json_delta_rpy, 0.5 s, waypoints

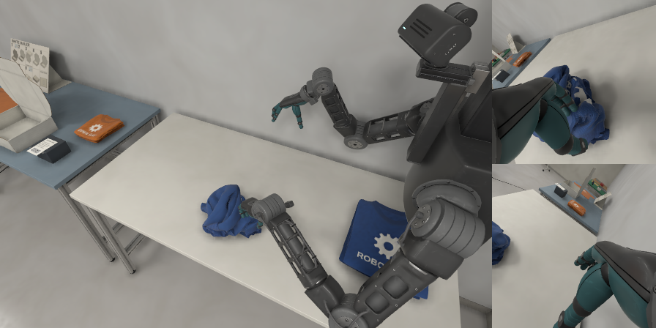R 539 -171 1103, 0 0 -100, 100 0 0, 96, tips 15 -12 123, 21 106 124, 4 106 125, -13 107 122. L 518 184 893, 1 0 -100, -85 53 -1, 49, tips 15 -15 124, 21 -79 125, 4 -79 125, -12 -80 122. Base. Camera 274 733 1745, 33 -65 -69, -89 -45 0

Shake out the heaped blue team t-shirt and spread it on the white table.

{"right": {"position": {"x": 0.1, "y": 0.0, "z": 0.1}}, "left": {"position": {"x": 0.4, "y": -0.1, "z": -11.1}, "rotation": {"roll": 0.1, "pitch": 0.0, "yaw": 0.2}, "thumb": {"thumb_x": 0.0, "thumb_y": -0.1, "thumb_z": 0.0}, "index": {"index_x": 0.0, "index_y": -0.5, "index_z": -0.2}, "middle": {"middle_x": 0.0, "middle_y": -0.1, "middle_z": 0.0}, "ring": {"ring_x": 0.0, "ring_y": -0.3, "ring_z": 0.0}}}
